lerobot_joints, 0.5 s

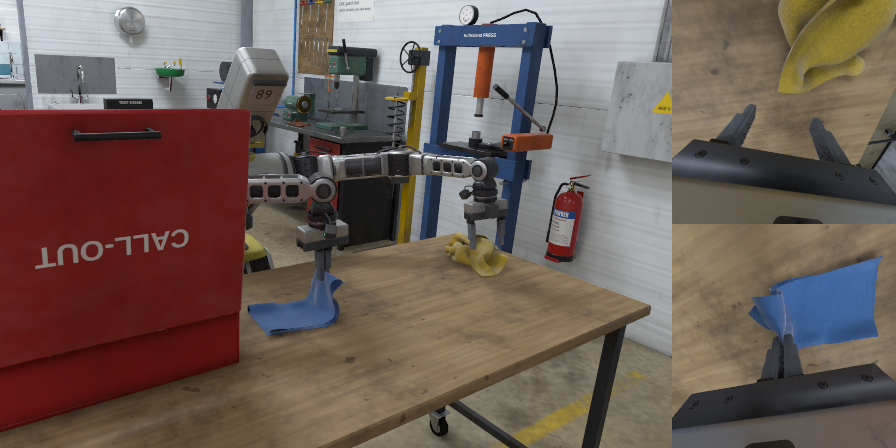R joints 99 10 -92 75 -80 88 72, 484 13 97, 1 7 -100, -12 -99 -7, 3. L joints 106 64 -102 57 93 -86 -26, 512 547 105, 16 6 -98, 32 94 11, 76. Torso joints 292. Base. Camera 1470 -650 573, -78 55 -28, 56 83 5
{"right_j1.pos": 99.3, "right_j2.pos": 9.9, "right_j3.pos": -92.1, "right_j4.pos": 75.1, "right_j5.pos": -80.2, "right_j6.pos": 88.0, "right_j7.pos": 72.4, "right_grip.pos": 3, "left_j1.pos": 105.7, "left_j2.pos": 63.5, "left_j3.pos": -102.1, "left_j4.pos": 57.1, "left_j5.pos": 92.5, "left_j6.pos": -85.7, "left_j7.pos": -26.3, "left_grip.pos": 69, "t1.pos": 291.9, "forward.pos": 0.0, "left.pos": 0.0, "turn_left.pos": 0.0}

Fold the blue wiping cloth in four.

{"right_j1.pos": 98.7, "right_j2.pos": 24.2, "right_j3.pos": -92.6, "right_j4.pos": 87.9, "right_j5.pos": -79.4, "right_j6.pos": 84.1, "right_j7.pos": 70.7, "right_grip.pos": 0, "left_j1.pos": 105.7, "left_j2.pos": 63.5, "left_j3.pos": -102.1, "left_j4.pos": 57.1, "left_j5.pos": 92.5, "left_j6.pos": -85.7, "left_j7.pos": -26.2, "left_grip.pos": 69, "t1.pos": 292.0, "forward.pos": 0.0, "left.pos": -0.1, "turn_left.pos": 0.0}
